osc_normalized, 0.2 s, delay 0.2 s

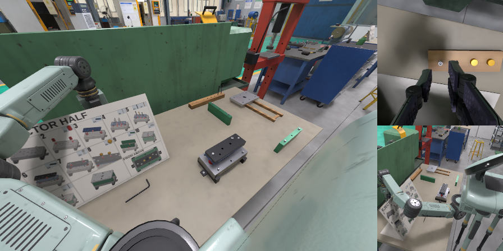R 808 14 119, 0 0 -100, 17 -98 0, 23. Base. Camera 225 -48 504, 61 -42 -67, -57 -82 0

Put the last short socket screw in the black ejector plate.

[0.004, 0.001, -0.002, 0.000, 0.000, 0.000, 0.61, 0.000, 0.000, 0.000]
